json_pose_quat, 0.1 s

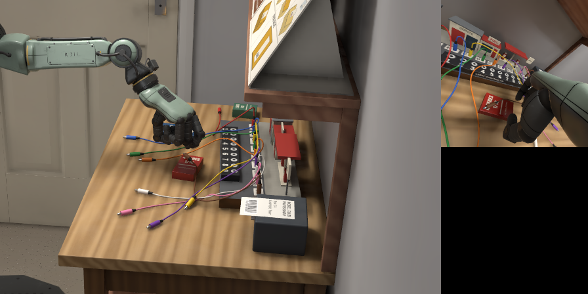R 516 -100 72, 6 -3 -100, 82 -56 6, 22, tips 22 27 128, 22 85 130, 8 52 89, -13 49 79. Camera 402 -1720 866, 12 89 -44, 99 -11 5
{"arm": {"position": [0.516, -0.100, 0.072], "rotation": [0.026, 0.884, 0.466, 0.020], "gripper": 0.022, "thumb": [0.022, 0.027, 0.128], "index": [0.022, 0.085, 0.130], "middle": [0.008, 0.052, 0.089], "ring": [-0.013, 0.049, 0.079]}}

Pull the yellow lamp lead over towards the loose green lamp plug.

{"arm": {"position": [0.535, -0.127, 0.076], "rotation": [0.044, 0.938, 0.343, -0.007], "thumb": [0.022, 0.027, 0.129], "index": [0.022, 0.085, 0.131], "middle": [0.008, 0.053, 0.089], "ring": [-0.013, 0.049, 0.078]}}
